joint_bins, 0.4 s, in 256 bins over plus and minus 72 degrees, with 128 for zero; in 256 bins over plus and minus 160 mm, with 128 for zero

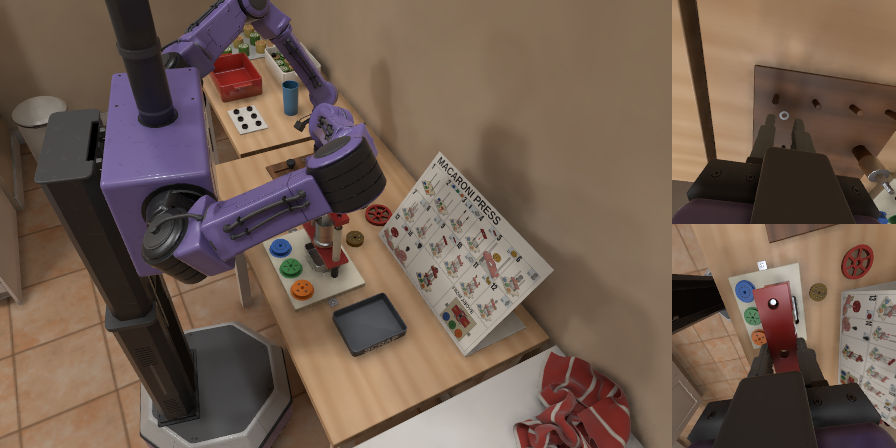R joints 123 14 63 112 -43 -74 3, 374 13 1028, 0 1 -100, 98 21 0, 36. L joints 120 45 8 94 -48 -39 37, 462 421 830, 0 0 -100, 20 -98 0, 26. Torso joints 813. Base. Camera 159 -769 1825, 20 64 -74, 97 -24 5

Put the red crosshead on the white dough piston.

127 127 127 128 126 130 128 69 128 128 128 128 128 128 128 71 128 128 128 128
